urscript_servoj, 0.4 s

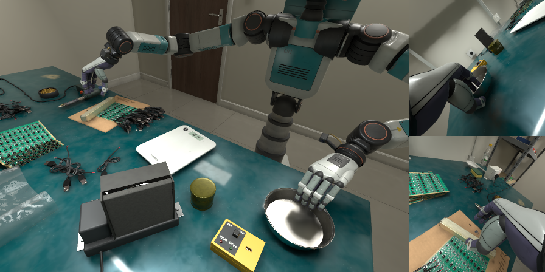R joints 36 68 -15 82 41 -72 68, 566 -615 90, 22 11 -97, 45 -89 0, 48, tips 15 16 122, 21 79 123, 4 79 123, -12 79 120, -28 81 107. L joints 64 69 -84 124 3 -35 69, 536 190 33, 43 -10 -90, -81 41 -43, 24, tips 15 -30 122, 21 -70 123, 4 -66 123, -12 -64 120, -28 -67 108. Torso joints 288. Camera 957 131 428, -70 -42 -57, -55 83 7
servoj([0.6214, 1.1825, -0.2672, 1.4310, 0.7145, -1.2584, 1.1927]) # right
rq_move(123) # right
set_thumb([0.015, 0.016, 0.122]) # right
set_index([0.021, 0.079, 0.123]) # right
set_middle([0.004, 0.079, 0.123]) # right
set_ring([-0.012, 0.079, 0.120]) # right
set_little([-0.028, 0.081, 0.107]) # right
servoj([1.1208, 1.2077, -1.4685, 2.1609, 0.0529, -0.6191, 1.2110]) # left
rq_move(190) # left
set_thumb([0.015, -0.030, 0.122]) # left
set_index([0.021, -0.070, 0.123]) # left
set_middle([0.004, -0.066, 0.123]) # left
set_ring([-0.012, -0.064, 0.120]) # left
set_little([-0.028, -0.067, 0.108]) # left
set_torso([0.288])

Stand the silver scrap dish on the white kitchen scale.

servoj([0.6252, 1.1804, -0.2691, 1.4303, 0.7116, -1.2643, 1.1954]) # right
rq_move(122) # right
servoj([1.1005, 1.1991, -1.4646, 2.1493, 0.0263, -0.6163, 1.2247]) # left
rq_move(224) # left
set_thumb([0.015, -0.037, 0.122]) # left
set_index([0.021, -0.066, 0.123]) # left
set_middle([0.004, -0.058, 0.123]) # left
set_ring([-0.012, -0.055, 0.120]) # left
set_little([-0.028, -0.056, 0.107]) # left
